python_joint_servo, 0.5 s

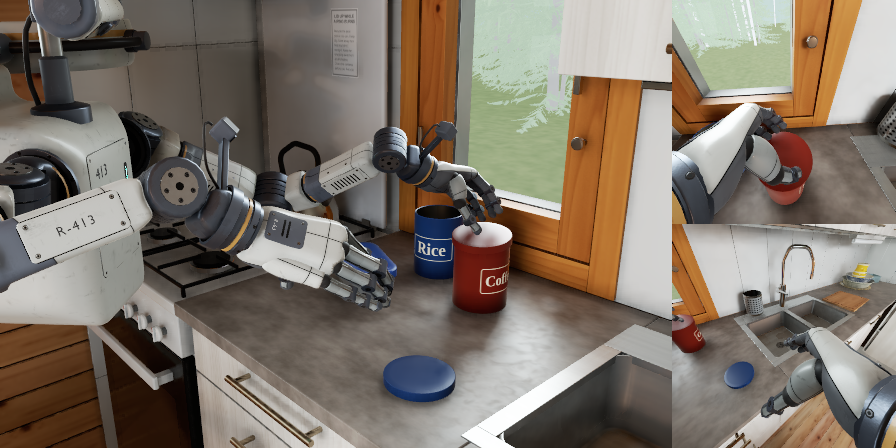R joints 80 87 -68 130 76 -47 71, 438 -193 238, 22 56 -80, 97 -19 13, 96, tips 15 -12 123, 21 103 125, 4 106 126, -12 107 122, -28 104 103. L joints 55 24 -29 78 3 -77 87, 668 250 171, 56 -19 -80, -50 -85 -15, 67, tips 15 -5 124, 21 -87 125, 4 -88 125, -17 -84 123, -28 -88 110. Torso joints 623. Camera 507 -868 534, -9 94 -32, 100 9 -2
right.servo_j([1.403, 1.522, -1.189, 2.261, 1.323, -0.828, 1.243])
right.gripper.move(0.096)
right.move_thumb(0.015, -0.012, 0.123)
right.move_index(0.021, 0.103, 0.125)
right.move_middle(0.004, 0.106, 0.126)
right.move_ring(-0.012, 0.107, 0.122)
right.move_little(-0.028, 0.104, 0.103)
left.servo_j([0.956, 0.423, -0.510, 1.361, 0.058, -1.350, 1.516])
left.gripper.move(0.067)
left.move_thumb(0.015, -0.005, 0.124)
left.move_index(0.021, -0.087, 0.125)
left.move_middle(0.004, -0.088, 0.125)
left.move_ring(-0.017, -0.084, 0.123)
left.move_little(-0.028, -0.088, 0.110)
torso.move(0.623)

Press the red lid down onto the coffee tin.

right.servo_j([1.402, 1.522, -1.190, 2.262, 1.322, -0.826, 1.243])
right.move_thumb(0.015, -0.013, 0.123)
right.move_index(0.021, 0.106, 0.124)
left.servo_j([0.959, 0.411, -0.513, 1.327, 0.051, -1.323, 1.521])
left.gripper.move(0.068)
left.move_thumb(0.015, -0.005, 0.125)
left.move_ring(-0.013, -0.088, 0.121)
left.move_little(-0.027, -0.090, 0.109)
